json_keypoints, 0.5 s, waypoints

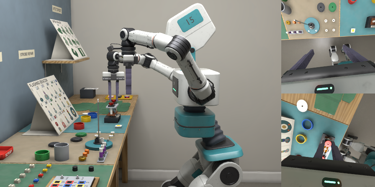R 482 -234 122, 0 0 -100, -100 -9 0, 28. L 397 192 243, 0 0 -100, 0 -100 0, 128. Base. Camera 414 1798 476, -5 -99 -15, -100 5 0
{"right": {"points": [481.4, -234.2, 242.4, 505.8, -232.2, 122.5, 457.8, -236.6, 122.3]}, "left": {"points": [396.5, 192.5, 362.7, 396.6, 118.5, 242.7, 396.5, 266.5, 242.7]}, "base": [0.0, 0.0, 0.000]}

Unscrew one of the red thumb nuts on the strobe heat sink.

{"right": {"points": [480.8, -233.1, 240.4, 484.2, -223.3, 120.4, 477.7, -243.3, 120.5]}, "left": {"points": [396.6, 192.8, 362.3, 396.7, 118.7, 242.3, 396.5, 266.7, 242.2]}}
